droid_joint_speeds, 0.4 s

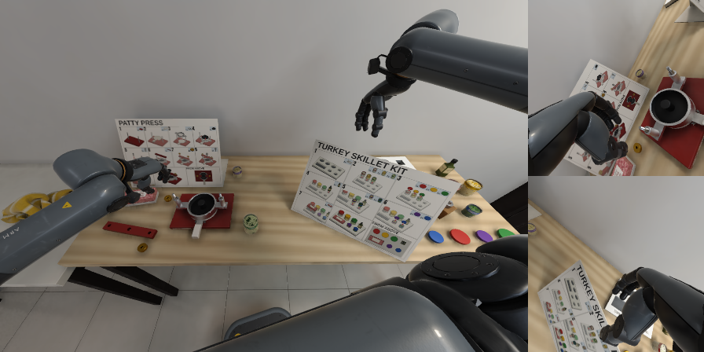R joints 27 108 -17 113 98 -82 41, 481 -438 351, -36 5 -93, 89 -28 -36, 60, tips 17 8 123, 27 85 125, 6 85 125, -13 40 66. L joints 28 72 -36 126 47 -58 18, 569 218 201, 20 18 -96, -79 61 -5, 32, tips 16 -23 123, 26 -71 124, 6 -71 124, -13 -40 67. Torso joints 791. Base. Camera 126 -21 644, 65 -18 -74, -27 -96 0

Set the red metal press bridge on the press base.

[-0.20, 0.32, -0.23, -0.34, 0.40, 0.11, 0.47, 0.37, 0.000, 0.000, 0.000, 0.000, 0.000, 0.000, 0.000, 0.000, 0.000, 0.000, 0.000, 0.000, 0.00, 0.00, 0.00, 0.00, 0.00, 0.00, 0.00, 0.67, 0.000, 0.000, 0.000, 0.000, 0.000, 0.000, 0.000, 0.000, 0.000, 0.000, 0.000, 0.000, 0.000, 0.000, 0.000, 0.000]
